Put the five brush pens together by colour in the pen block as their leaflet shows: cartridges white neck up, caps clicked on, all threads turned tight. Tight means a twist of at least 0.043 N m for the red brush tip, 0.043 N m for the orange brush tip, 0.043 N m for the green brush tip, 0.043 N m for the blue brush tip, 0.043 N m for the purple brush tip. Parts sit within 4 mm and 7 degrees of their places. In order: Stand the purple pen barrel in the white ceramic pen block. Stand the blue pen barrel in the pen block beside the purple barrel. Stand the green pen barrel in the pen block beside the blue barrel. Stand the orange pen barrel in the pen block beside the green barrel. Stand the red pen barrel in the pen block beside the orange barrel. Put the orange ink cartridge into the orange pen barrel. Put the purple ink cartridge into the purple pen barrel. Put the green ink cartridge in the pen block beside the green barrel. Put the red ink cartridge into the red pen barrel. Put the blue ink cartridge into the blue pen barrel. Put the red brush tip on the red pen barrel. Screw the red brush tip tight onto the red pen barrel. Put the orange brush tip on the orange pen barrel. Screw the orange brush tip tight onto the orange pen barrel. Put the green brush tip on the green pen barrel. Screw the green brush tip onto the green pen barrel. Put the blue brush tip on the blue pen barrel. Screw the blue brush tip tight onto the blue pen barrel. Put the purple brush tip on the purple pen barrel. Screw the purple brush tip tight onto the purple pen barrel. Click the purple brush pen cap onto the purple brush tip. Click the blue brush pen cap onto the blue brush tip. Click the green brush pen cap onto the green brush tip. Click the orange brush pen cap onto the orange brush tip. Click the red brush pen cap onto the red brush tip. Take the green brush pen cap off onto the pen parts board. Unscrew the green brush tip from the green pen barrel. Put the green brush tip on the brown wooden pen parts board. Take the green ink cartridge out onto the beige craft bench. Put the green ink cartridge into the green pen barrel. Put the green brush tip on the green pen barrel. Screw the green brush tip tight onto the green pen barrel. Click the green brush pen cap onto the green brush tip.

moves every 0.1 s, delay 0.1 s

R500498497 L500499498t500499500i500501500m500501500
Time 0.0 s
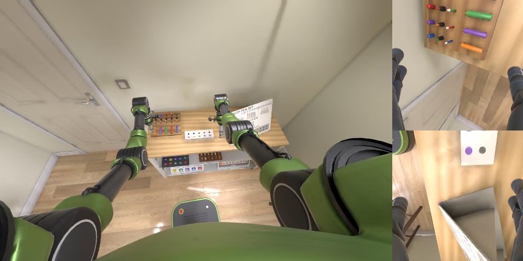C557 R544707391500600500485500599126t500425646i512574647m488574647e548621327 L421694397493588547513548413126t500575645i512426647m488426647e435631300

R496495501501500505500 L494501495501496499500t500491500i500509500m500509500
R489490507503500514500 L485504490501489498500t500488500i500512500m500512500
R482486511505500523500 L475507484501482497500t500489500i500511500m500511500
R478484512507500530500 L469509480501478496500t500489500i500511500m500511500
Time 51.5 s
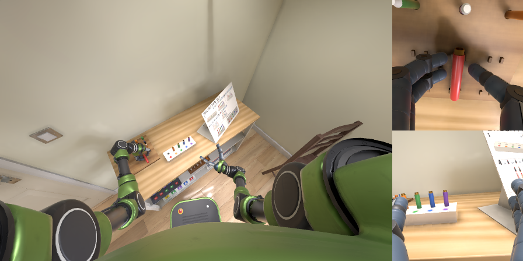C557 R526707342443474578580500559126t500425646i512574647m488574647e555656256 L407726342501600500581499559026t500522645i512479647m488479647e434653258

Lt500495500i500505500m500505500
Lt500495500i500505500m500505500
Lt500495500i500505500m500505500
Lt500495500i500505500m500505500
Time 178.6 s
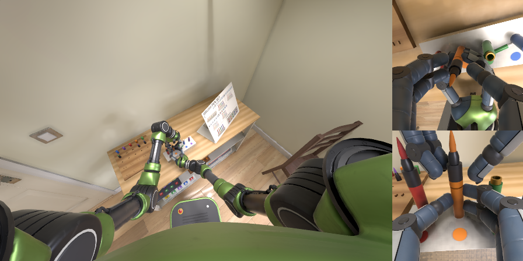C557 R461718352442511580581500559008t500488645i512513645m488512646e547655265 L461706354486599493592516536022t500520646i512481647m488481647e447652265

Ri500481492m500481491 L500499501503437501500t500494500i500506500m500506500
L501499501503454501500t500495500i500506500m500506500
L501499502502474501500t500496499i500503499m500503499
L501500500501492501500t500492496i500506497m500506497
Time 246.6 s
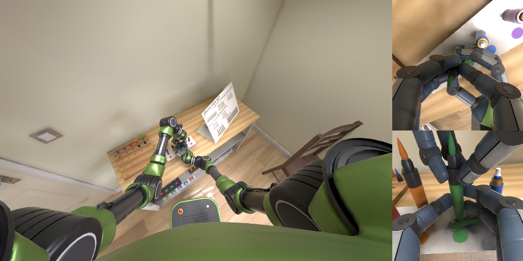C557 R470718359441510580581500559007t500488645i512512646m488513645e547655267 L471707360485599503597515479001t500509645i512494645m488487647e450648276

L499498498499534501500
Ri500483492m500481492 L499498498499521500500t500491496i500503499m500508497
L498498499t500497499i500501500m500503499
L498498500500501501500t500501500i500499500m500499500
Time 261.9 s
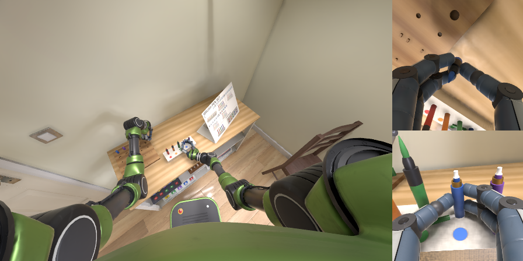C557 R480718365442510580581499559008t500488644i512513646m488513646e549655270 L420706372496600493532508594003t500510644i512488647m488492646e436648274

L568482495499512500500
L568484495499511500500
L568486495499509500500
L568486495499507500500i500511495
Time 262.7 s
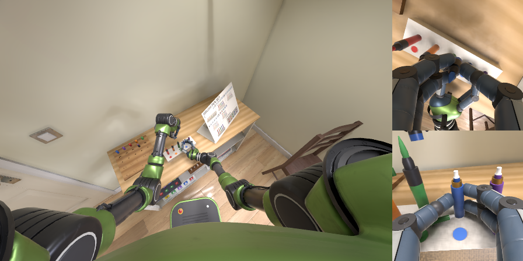C557 R480718365442510580581499559008t500488644i512513646m488513646e548655270 L468695368493599492551511585003t500510644i512488646m488492646e450649273

L524516497
L512516498
L504511498
L501505499
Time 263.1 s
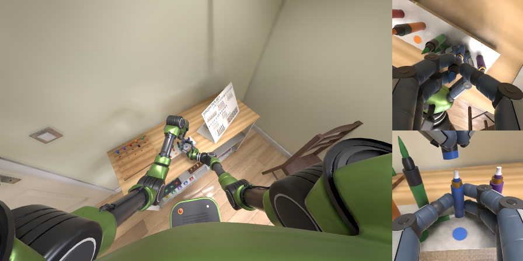C557 R480718365441510580581499559008t500488644i512513646m488513646e548655270 L479700368493599491551511585003t500510644i512488646m488492646e453649273

L500501499
hold
hold
L502501499500500503500
L504503499500500506500
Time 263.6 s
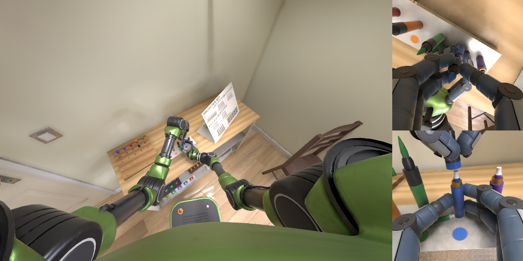C557 R480718365441510580581499559008t500488644i512513646m488513646e548655270 L479702368493599492551511585003t500510644i512488646m488492646e453649273

L504505499
L502507499
L500506499
Rt500522489i500479490m500481491 L500506499500502500500
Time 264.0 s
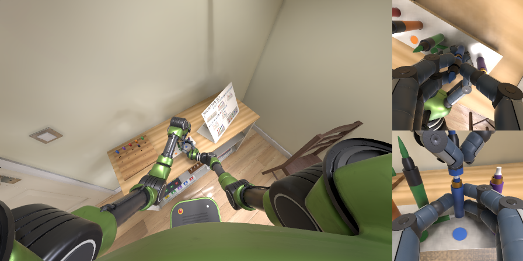C557 R480718365441510580581499559008t500488644i512513646m488513646e548655270 L480704368488599491550514585003t500510644i512488646m488492646e455648274

L500504499500509500500
L500503499500518500500
L500502498500531500500
L501502497500542500500
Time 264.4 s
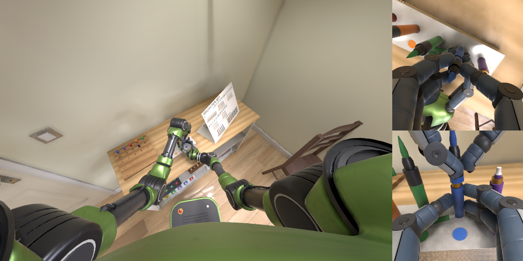C557 R480718365441510580581499559008t500488644i512513646m488513646e548655270 L480706368487599493559514580003t500510644i512488646m488492646e454648274

L501501497500549500500
L501500497499552500500t500491497i500512495
L500500497499552500500
L500500497499552500500
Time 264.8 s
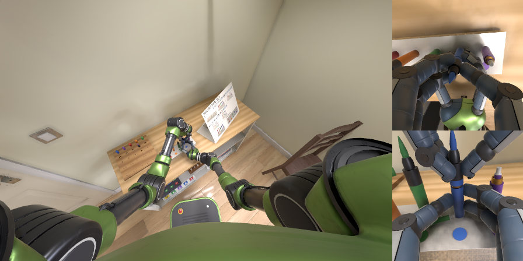C557 R480718365442510580581499559008t500488644i512513646m488513646e548655270 L480706367484599500592515535003t500510644i512488646m488492646e453648276

L499500497499552500500
L499500497499552500500
L498500497499552500500
L498500497499550500500
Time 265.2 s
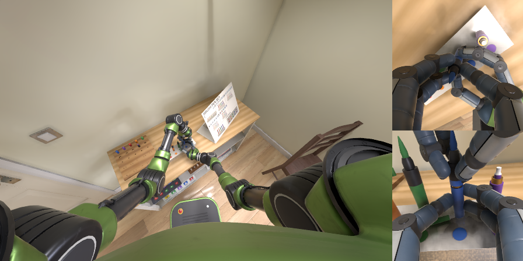C557 R480718365442510580581499559008t500488644i512513646m488513646e548655270 L480706366486599509597515479003t500510645i512488646m488492646e453645281

L499500498499542500500
L499500498499531500500
L500499499499517500500
hold
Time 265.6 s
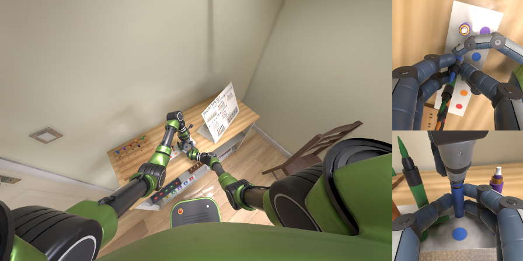C557 R480718365442510580581499559008t500488644i512513646m488513646e548655270 L480706366494599514566515426003t500510645i512488646m488492646e454642286

L500500499500502501500
hold
hold
L500499501498498501500t500493497i500509496m500505498
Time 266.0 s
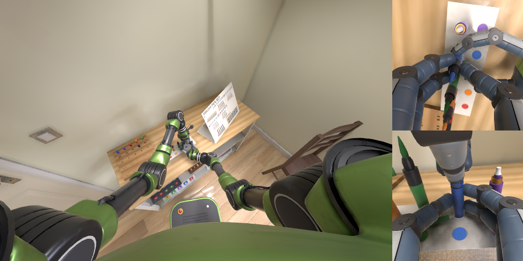C557 R480718365442510580581499559008t500488644i512513646m488513646e548655270 L480706366494599514561515422003t500510645i512488646m488492646e455642287

L499499502496495503500t500498499i500503499m500502500
L500499502496494503500t500501500i500499500m500499500
L500499501498491502500t500502500i500498500m500498500
L500499500500477500500t500503500i500497500m500497500
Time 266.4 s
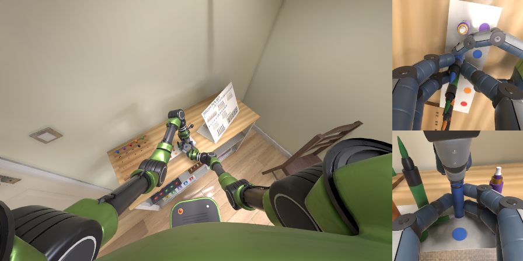C557 R480718366442510580581499559008t500488644i512513646m488513646e548655270 L479706366491599510564513424005t500512645i512488646m488491646e456640289

R500499498500500500500 L500499500501460499500t500504500i500496500m500496500
L500499500501448499500t500507500i500493500m500491500
L500499500501444499500t500506500i500496500m500490500
L501499500501443499500t500504500m500494500
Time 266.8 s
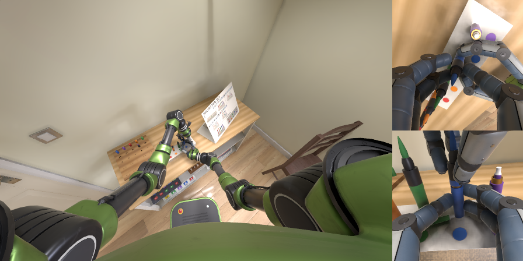C557 R480718365441511580581500559008t500488644i512513646m488513646e548655270 L479706367488599506589514457014t500517645i512483646m488487646e454642286

R500499500 L501500500501443499500t500501500m500498500
L500500500501443499500
L500499500501443500500t500497500i500504500m500504500
L499499499501444500500t500496500
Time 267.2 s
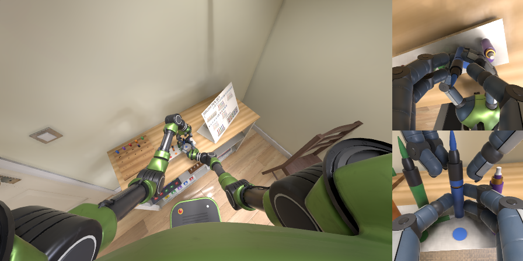C557 R480718365441510580581500559008t500488644i512513646m488513646e548655270 L480706367487599498597513518022t500520645i512481646m488481646e453646279

L500499499502447500500i500504500m500504500
L500500500502461499500t500496500i500504500m500505500
L501500501502477500500t500496500i500504500
L501500501501493500500t500496500i500504500m500505500
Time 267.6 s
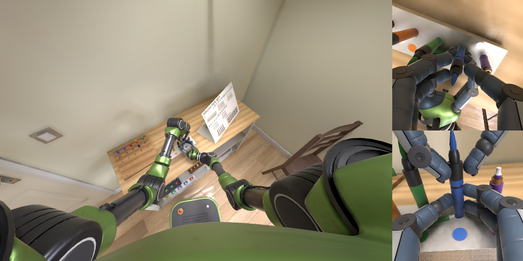C557 R480718366442510580581500559008t500488644i512513646m488513646e548655270 L479706367492599491560512579013t500516645i512486646m488485646e453648274

L501499500500505500500t500501500i500501500m500501500
L501499498499524500500t500496498i500504498m500504498
L501500497499542501500t500492496i500507497m500506497
L501500497499553501500t500496499i500504499m500503499
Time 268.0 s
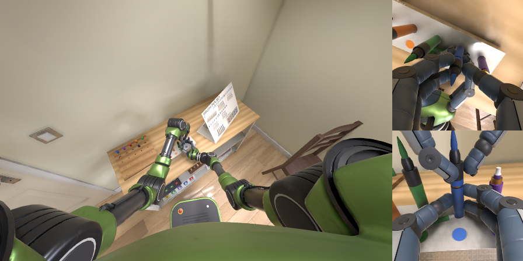C557 R480718366442510580581500559008t500488644i512513646m488513646e548655270 L480706368492599491562512577008t500514645i512488646m488489646e453648275

L501499497500557500500t500496499i500503499
L501499497499557499500t500495499i500504499m500503499
L500499497499558499500t500494498i500506498m500505498
L500499498499558500500t500493497i500507497m500506498
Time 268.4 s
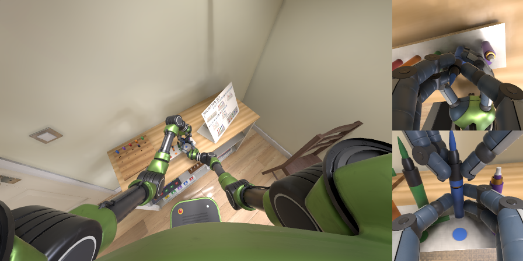C557 R480718365442510580581500559008t500488645i512512646m488513646e548655270 L480707367487599498597514520005t500512644i512489646m488490646e453646279

L500499497499558500500t500492497i500508497
L500499497499557500500t500491496i500508496m500507497
L499499497499554500500t500493497i500506497m500505498
L500499498499540500500t500498499i500502499m500502499
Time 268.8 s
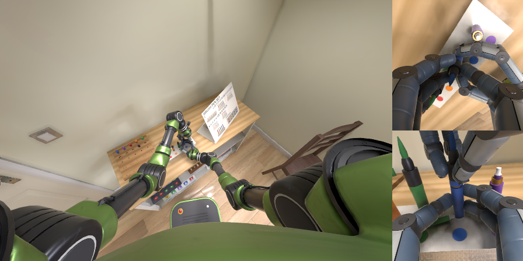C557 R480718365442510580581500559008t500488645i512513646m488513646e548655270 L480707366488599507585514450004t500511644i512489646m488491646e454642286

L500498499499523500500t500501500i500499500m500499500
L500498500499507500500t500503500i500498500m500498500
L499498501500494500500t500504500i500497500m500497500
L499499501500475500500t500504500i500496500m500495500
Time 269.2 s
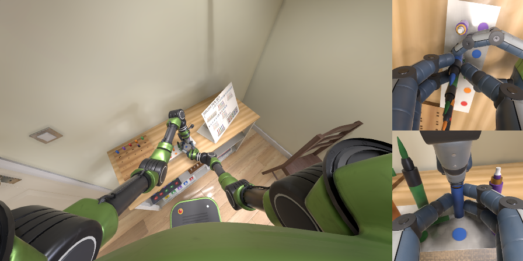C557 R480718365442510580581500559008t500488645i512513646m488513646e548655270 L480707366492599510562513423007t500512644i512488646m488489646e456640290

L500499501501458500500t500504501i500495501m500493501
L500499500501447500500t500504501
L500499500501443500500
L500499500501443499500
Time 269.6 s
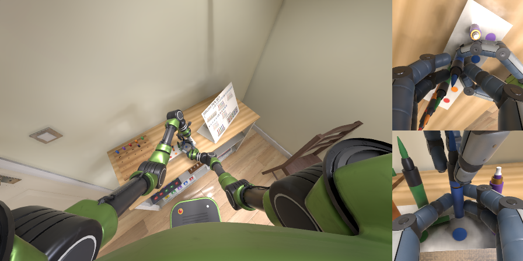C557 R480718365441510580581500559008t500488645i512513646m488513646e548655270 L479706367488599506589514456017t500518645i512483647m488483646e454642286

L500500499501443499500i500499500
L500500499501443499500
L500499500502443500500t500497501i500505500m500504500
L500499500502443500500t500496500m500505500
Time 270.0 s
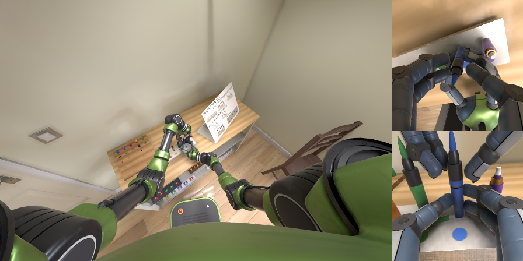C557 R480718365441510580581500559008t500488645i512513646m488513646e548655270 L479706367487599496596513526020t500519645i512482647m488482647e453646279

L500499500502446500500t500495500i500506500m500505500
L501499501502460499500t500495500i500505500m500505500
L501500501501477499500t500498499i500502499m500501499
L501500500500493500500t500495498i500505498m500504498
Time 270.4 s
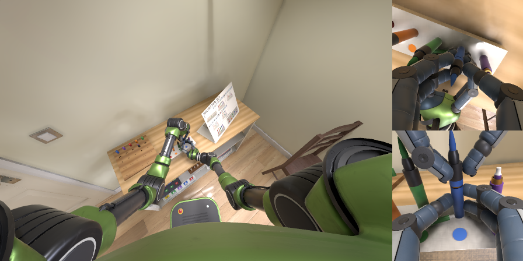C557 R480718366441510580581500559008t500488645i512513646m488513646e548655270 L479706367491599491564513576011t500515645i512487647m488486647e453648274

L501500499500505500500t500492496i500507497m500507497
Rt500521490i500479490m500481491 L501499498500524501500t500496498i500504498m500504499
L501499497500542501500t500495498i500505498m500504499
L501499497499553500500t500494498i500506498m500504499
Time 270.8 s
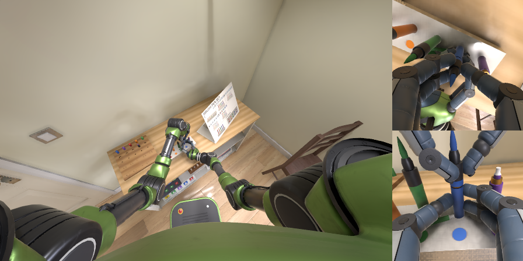C557 R480718365442510580581500559008t500488645i512513646m488513645e548655270 L480707367491599491562512577005t500512644i512489646m488489646e453648274

L501499498499557500500t500493498i500507498m500506498
L501499498499557500500t500492497i500508497
L501499497499558500500t500491496m500508497
L500499497499558499500t500491496i500509496
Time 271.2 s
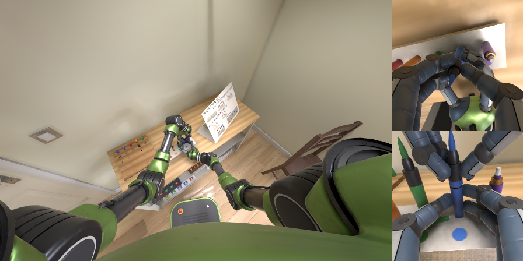C557 R480718366442510580581500559008t500487645i512512646m488512645e548655270 L480707367486599498597514520004t500511644i512490646m488489646e453646279

L500499497499558500500t500490496m500508497
L499499497499557500500
L500499497498554500500t500493497i500506498m500506498
L500499498498540500500t500498499i500502499m500502499
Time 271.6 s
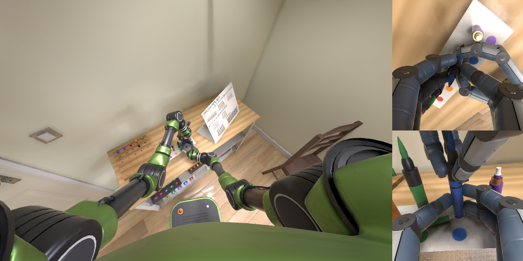C557 R480718365442510580581500559008t500487645i512512646m488512645e548655270 L480707366488599507585514450003t500510644i512490646m488490646e454642286

L500498499499523500500t500501500i500499500m500499500
L499498500500507500500t500502500i500498500m500498500
Rt500523489 L499498500500494500500t500503500i500497500m500497500
L499499501500475500500t500504500i500496500m500496500
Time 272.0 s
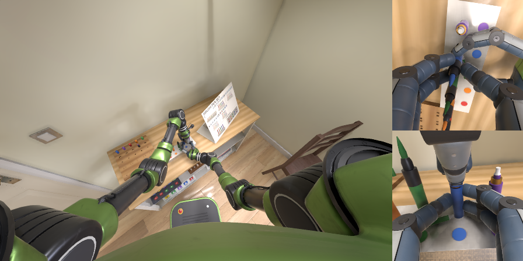C557 R480718365442510580581500559008t500487645i512512646m488512645e548655270 L480707366491599510562513423006t500512644i512488646m488488646e456640290

L500499501501458500500t500506501i500494500m500494500
L500499500501447500500
L501499499501443500500
L501499500501443499500
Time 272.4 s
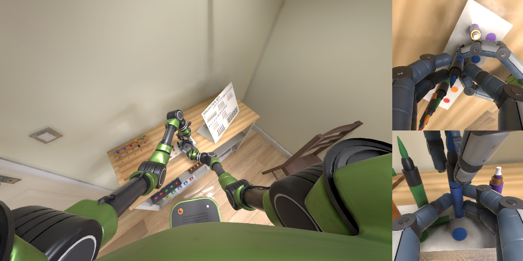C557 R480718365441510580581500559008t500487645i512512646m488512645e548655270 L479706367487599506589514456018t500518645i512483646m488482646e454642286

L500500500501443499500t500501500
L499500500502443499500
L500499500502443499500t500497500i500503500m500503500
L500499500502443500500t500496500i500504500m500504500
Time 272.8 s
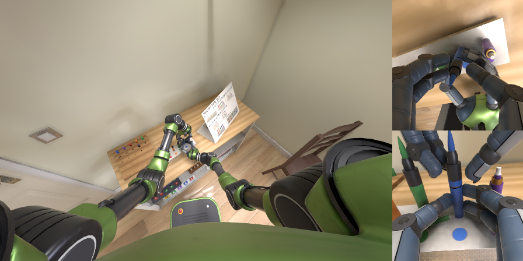C557 R480718365441510580581500559008t500487645i512512646m488512645e548655270 L479706367487599497596513526021t500519645i512482646m488481646e453646279

L500499500501446500500m500504500
L500499500501460500500t500496500i500504500m500504500
L501500500501477499500t500496500i500504500m500504500
L501500500501490500500t500496500i500504500m500504500
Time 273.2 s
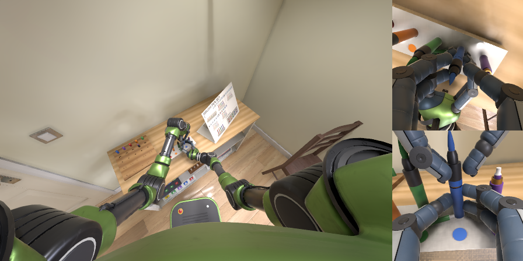C557 R480718366442510580581500559008t500487645i512512646m488512645e548655270 L479706367492599490560513579012t500515645i512486646m488485646e453648274

Lt500499500i500501500m500500499
Lt500497498i500503499m500502499
L500499499t500496498i500504498m500503499
Lt500496498
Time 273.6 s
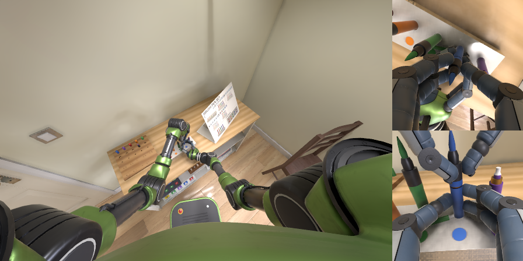C557 R480718366442510580581500559008t500487645i512512646m488512645e548655270 L480707368493599490553512584008t500512645i512487647m488487646e454649274

Lt500495498i500505498m500504499
L500499499500503500500t500494498i500506498m500505498
L500499499500509500500
L501499498500525500500
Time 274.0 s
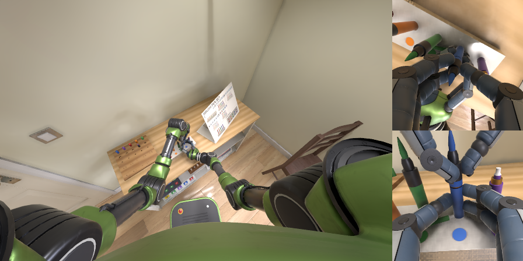C557 R480718366442510580581500559008t500487645i512512646m488512645e548655270 L480707368492599491555512583005t500511644i512488646m488489646e454649274

L501499498499541500500i500507498
L501499497499553500500
L501499498499557500500t500494498m500505499
L501499497499558500500t500492497i500508497m500506498
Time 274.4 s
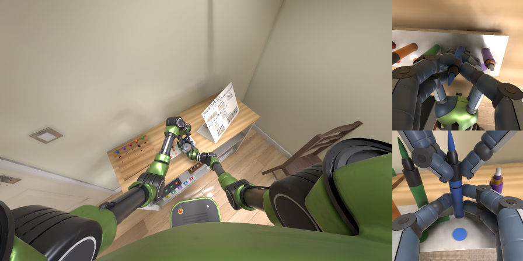C557 R480718366442510580581500559008t500487645i512512646m488512645e548655270 L480707367488599495588513545004t500510644i512488646m488489645e453647277

L500499497499557500500t500491496m500507497
L500499497499557499500t500491496i500509496
L500499497499557499500i500510496m500508497
L500499498499557500500t500491496
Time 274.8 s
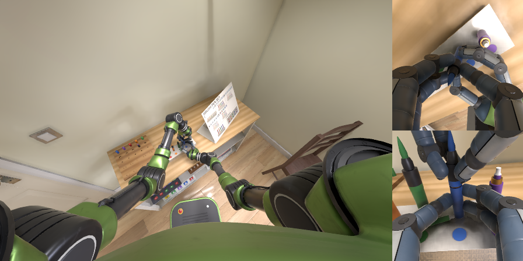C557 R480718365442510580581500559008t500487645i512512646m488512645e548655270 L480707366486599502598514484003t500510644i512488646m488490645e454644283

L499499498499555500500t500493497i500507497m500505498
L500499498499540500500t500498499i500502499m500502499
L500498498499523500500t500501500i500499500m500499500
L500498500500507501500t500502500i500498500m500498500
